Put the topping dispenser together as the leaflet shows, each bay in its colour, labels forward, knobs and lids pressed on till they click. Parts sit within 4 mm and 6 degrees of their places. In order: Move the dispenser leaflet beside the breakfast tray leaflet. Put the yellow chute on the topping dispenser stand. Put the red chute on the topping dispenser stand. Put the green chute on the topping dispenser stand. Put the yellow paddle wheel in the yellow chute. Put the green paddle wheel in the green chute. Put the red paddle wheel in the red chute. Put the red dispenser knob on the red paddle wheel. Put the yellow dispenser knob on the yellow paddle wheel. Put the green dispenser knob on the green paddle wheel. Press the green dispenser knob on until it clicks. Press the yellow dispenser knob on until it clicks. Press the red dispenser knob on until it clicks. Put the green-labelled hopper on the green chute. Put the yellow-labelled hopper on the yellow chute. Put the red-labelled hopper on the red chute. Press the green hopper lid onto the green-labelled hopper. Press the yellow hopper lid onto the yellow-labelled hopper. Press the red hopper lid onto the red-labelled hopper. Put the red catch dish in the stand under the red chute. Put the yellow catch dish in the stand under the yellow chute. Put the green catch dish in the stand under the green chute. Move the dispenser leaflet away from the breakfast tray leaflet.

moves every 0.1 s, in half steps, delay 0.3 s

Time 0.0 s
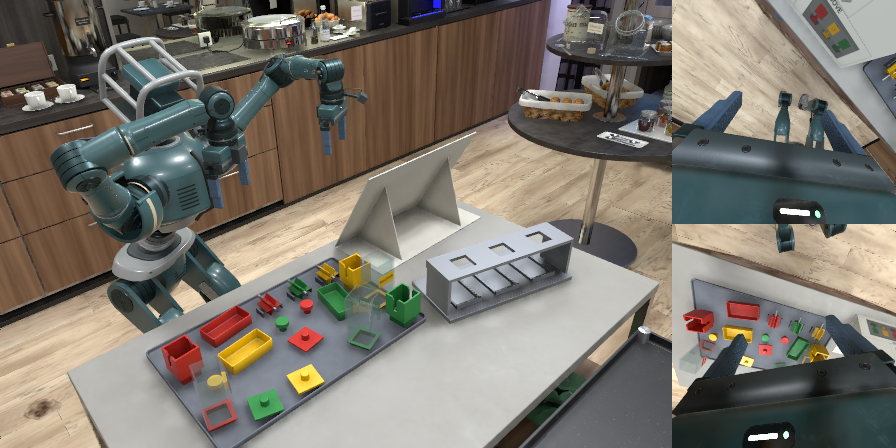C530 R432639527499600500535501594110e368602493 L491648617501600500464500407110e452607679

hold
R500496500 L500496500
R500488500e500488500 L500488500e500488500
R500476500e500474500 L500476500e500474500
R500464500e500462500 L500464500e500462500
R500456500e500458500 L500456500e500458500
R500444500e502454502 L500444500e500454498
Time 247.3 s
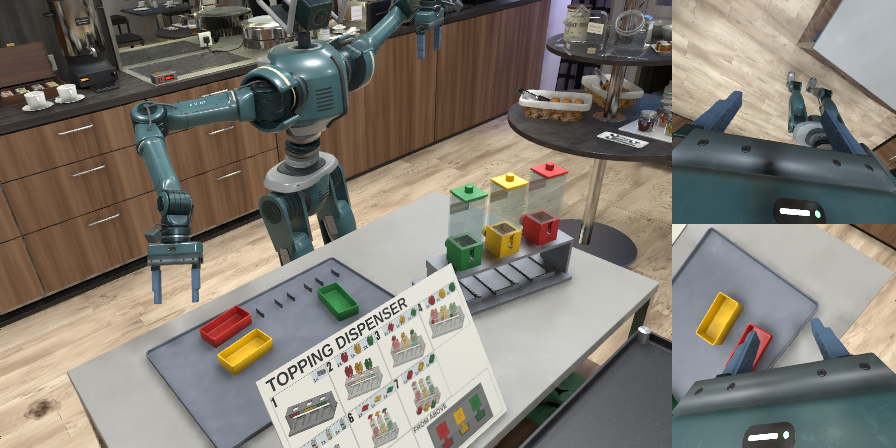C530 R403682484501581442400501501073e375610581 L569603687501600500446500416110e559577756

B494477488
B492471486
B491468484
B491465483
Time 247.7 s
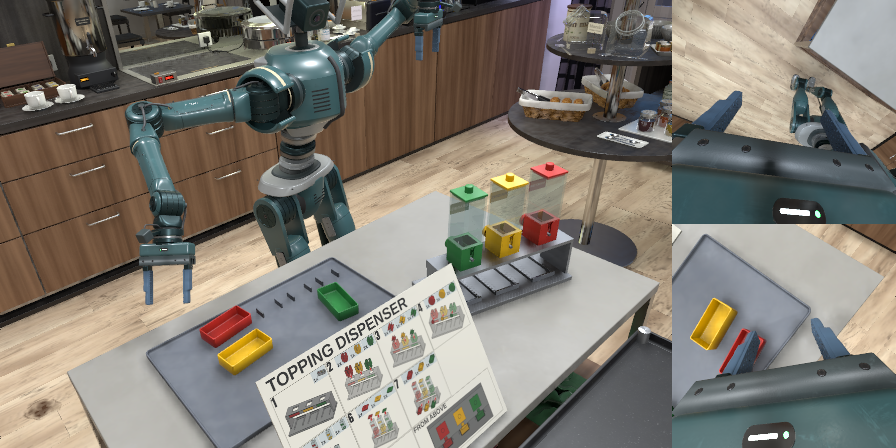C530 R397681483500581442400501502073e371610580 L566603683500600499445500417110e558577753

B490464482
B490464483
B491466483
B492468484
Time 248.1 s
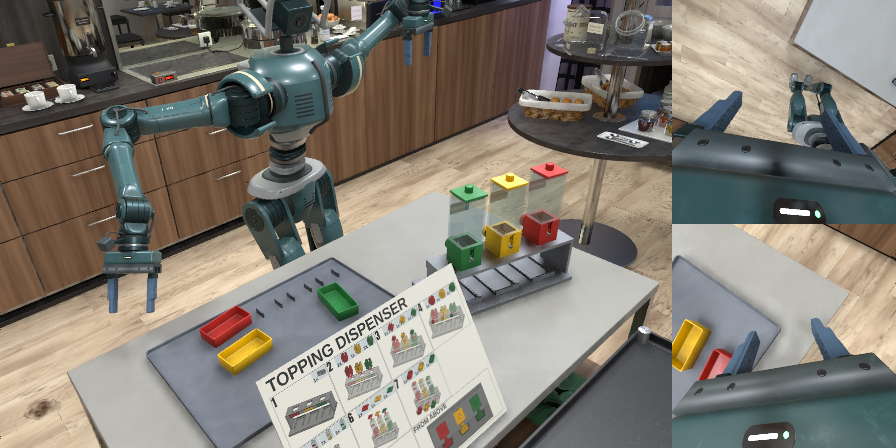C530 R378681477497581442400501507073e358610576 L556603669501600499441500419110e552577740

B493472486
B494478489
B496484492
B498491496
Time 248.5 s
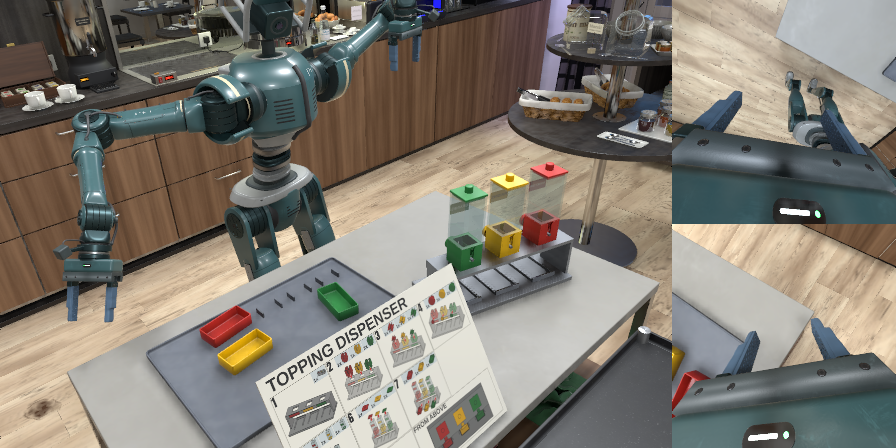C530 R358682471494581442401501512073e342610571 L545603654501600500437500422110e544577725

hold
hold
hold
hold
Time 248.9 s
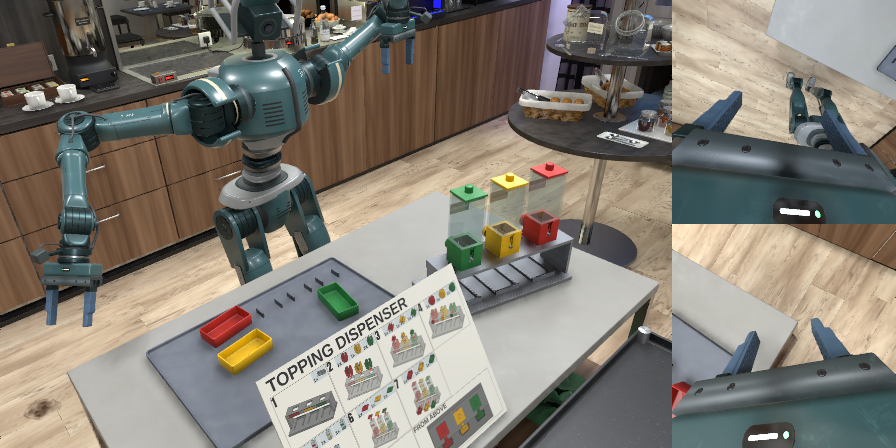C530 R349682469493581442401501514073e334610569 L540603649501600500435500424110e540577718

hold
hold
hold
R518500486500484500500
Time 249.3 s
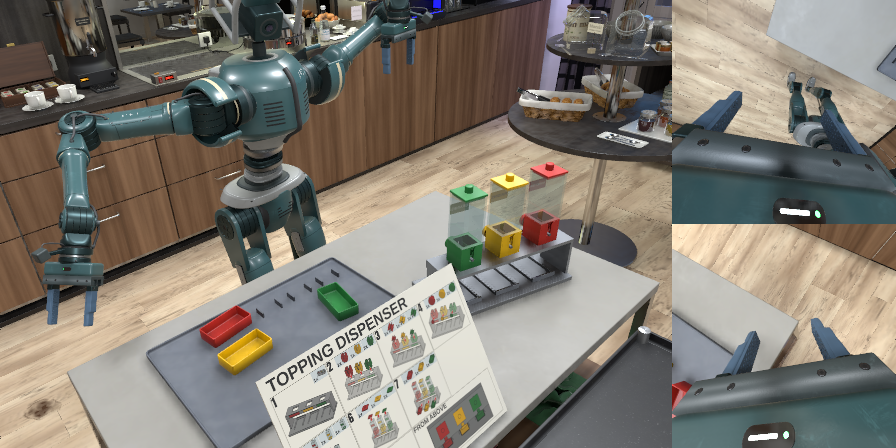C530 R350681469493581442401501514073e335610569 L541603649501600499436500424110e540577719

R536502469500468500500
R559506454500450500500
R570506447500438500500
R577506442500430500500
